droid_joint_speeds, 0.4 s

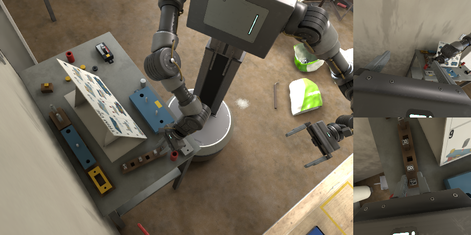R joints 80 -14 -129 68 -72 -24 36, 569 -62 53, 43 -33 -84, -60 -80 1, 27. L joints -16 50 39 124 -53 13 -113, 455 400 351, 74 -64 -18, -65 -76 5, 110. Torso joints 886. Base. Camera 966 78 1231, -43 -11 -90, -42 90 9

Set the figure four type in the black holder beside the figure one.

[-0.03, -0.01, -0.02, -0.04, 0.03, -0.01, -0.02, 0.75, 0.00, 0.00, 0.00, 0.00, 0.00, 0.00, 0.00, 0.00, 0.000, 0.000, 0.000, 0.000]
